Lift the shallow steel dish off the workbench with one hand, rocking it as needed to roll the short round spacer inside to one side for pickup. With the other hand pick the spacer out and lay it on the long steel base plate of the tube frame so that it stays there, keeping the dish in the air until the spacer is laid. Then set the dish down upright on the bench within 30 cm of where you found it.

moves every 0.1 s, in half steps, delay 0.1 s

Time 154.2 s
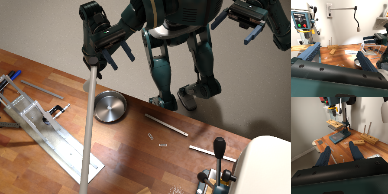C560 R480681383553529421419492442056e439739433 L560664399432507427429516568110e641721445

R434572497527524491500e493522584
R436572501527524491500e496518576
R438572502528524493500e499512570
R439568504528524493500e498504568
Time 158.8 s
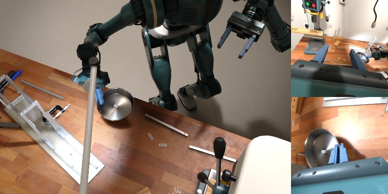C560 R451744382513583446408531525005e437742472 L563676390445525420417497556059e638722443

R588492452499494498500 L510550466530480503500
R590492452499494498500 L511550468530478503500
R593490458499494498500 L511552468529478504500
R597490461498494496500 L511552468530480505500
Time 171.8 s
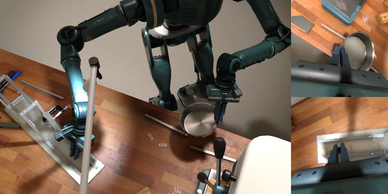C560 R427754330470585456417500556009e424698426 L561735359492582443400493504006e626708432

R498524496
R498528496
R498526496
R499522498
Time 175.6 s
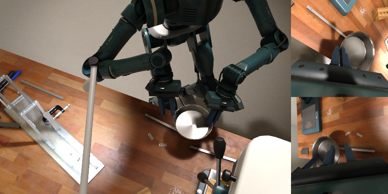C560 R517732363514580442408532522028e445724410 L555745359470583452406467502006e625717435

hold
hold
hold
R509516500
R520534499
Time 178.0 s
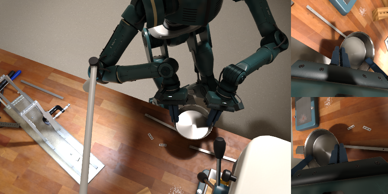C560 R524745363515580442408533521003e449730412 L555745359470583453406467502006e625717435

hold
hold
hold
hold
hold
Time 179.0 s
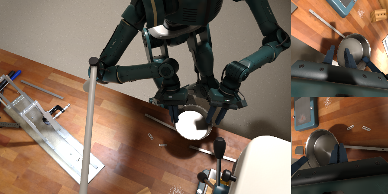C560 R523745363514580442408532522003e449730411 L557739359470583453406467502030e626715434

R428502496 L531412522
R412504495499502498500 L530416528
R425502497 L520440521
R447500497 L511468513
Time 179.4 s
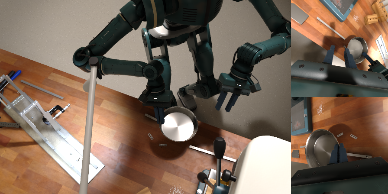C560 R508746362514580442408532522003e435721420 L563721364470583452406467502030e632707434

R459498498 L507484505
R456498497497500499500 L507484505
R459498498e473340513 L505482506
R464498500e496312504 L503490505
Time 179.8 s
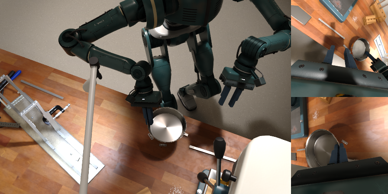C560 R498747362515580442408533522003e424703427 L565717365470583453406467502030e633704434

R460498500e513338509
R453498501e514388520 L500500500
R452500502497500499500e511424526
R440502505
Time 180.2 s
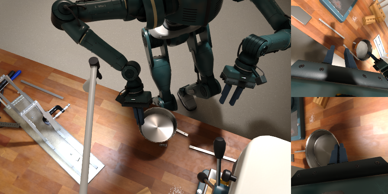C560 R489747362515581443408532522003e425670429 L565716366470583453406467502030e634704434

R419504512
R403504522
R402506531
R406508536
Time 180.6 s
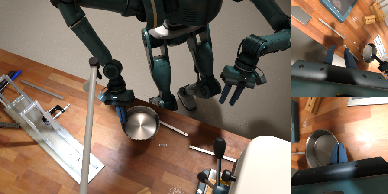C560 R474749365515580442408533522003e427656439 L565716366470583453406467502030e634704434

R410510539501500502500
R420516536
R436524528
R456532520e478532527
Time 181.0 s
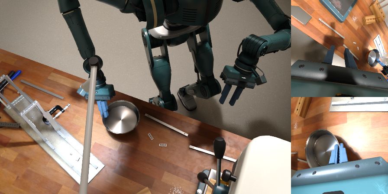C560 R453752373515580442408532522003e428650450 L565716366470583453406467502030e634704434

R477534512e475540517
R491530504
R496522502
R501512502
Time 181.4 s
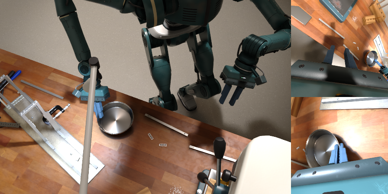C560 R448759375514580442408532522003e423657453 L565716366470583453406467502030e634704434

R501504502
hold
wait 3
R500496500
hold
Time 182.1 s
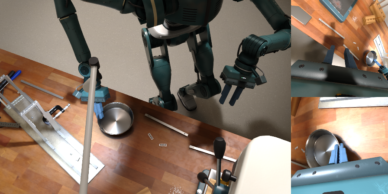C560 R448760375514580442408532522003e422659453 L565716366470583453406467502030e634704434

R500496500
hold
hold
R500498500499500498521
hold
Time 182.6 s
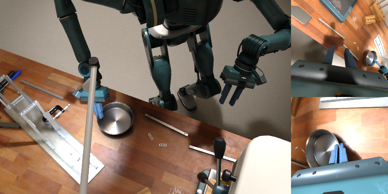C560 R448760375514580442408532522003e423659453 L565716366470583453406467502030e634704434

hold
hold
hold
hold
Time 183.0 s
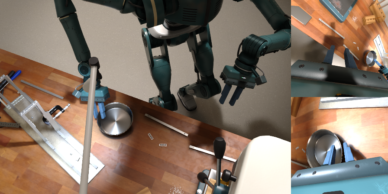C560 R448759375515580442408533522024e423659454 L565716366470583453406467502030e634704434

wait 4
R500502500
hold
R500502500
hold
hold
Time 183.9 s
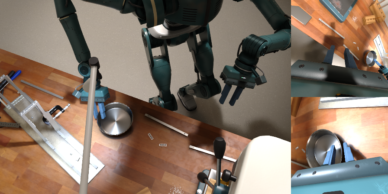C560 R448760375515580442408533522024e422659454 L565716366470583453406467502030e634704434

hold
Re497506508
Re494512514
R501500502e494514514
Re494516514
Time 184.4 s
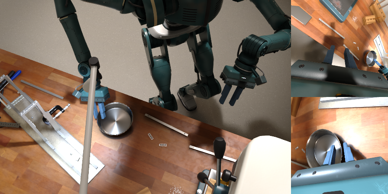C560 R448760375515580442408533522024e422661455 L565716366470583453406467502030e634704434

Re492518515
Re491520518
Re493524517
R500502500502500499500e492526520
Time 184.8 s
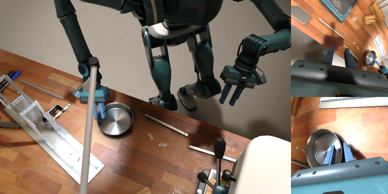C560 R448760375515580442408533522024e420665459 L565716366470583453406467502030e634704434

R501500502e491528522
Re492532524
Re492534524
R498498501500500500536e494532523
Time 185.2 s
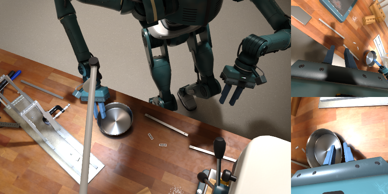C560 R448760375515580442408533522024e418671463 L565716366470583453406467502030e634704434

R495482503e500508522
R489464505
R484442513
R479426521
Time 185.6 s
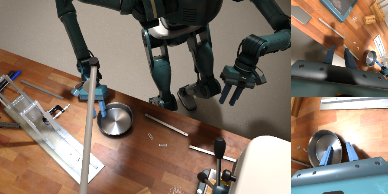C560 R447756376515580442408533522044e418673469 L565716366470583453406467502030e634704434

R481420534
R484424539e524484575
R488438535
R493458526
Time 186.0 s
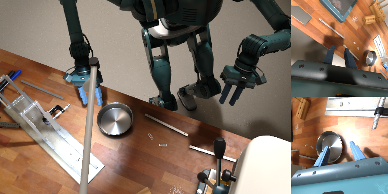C560 R442739382514580442408532522060e423665482 L565716366470583453406467502030e634704434

R496478515
hold
hold
hold
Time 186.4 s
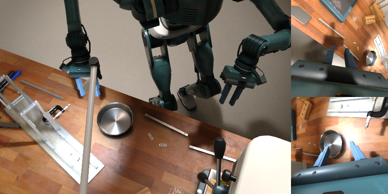C560 R441734386514580442408532522060e425665489 L565716366470583453406467502030e634704434

hold
hold
hold
hold
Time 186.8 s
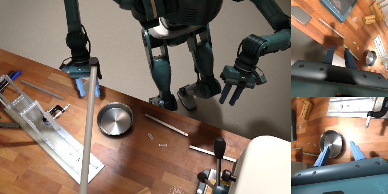C560 R441734386514580442408532522060e425665488 L565716366470583453406467502030e634704434

hold
hold
hold
hold
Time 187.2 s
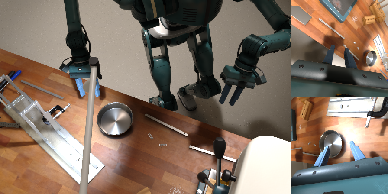C560 R441734386514580442408532522060e425665488 L565716366470583453406467502030e634704434

done
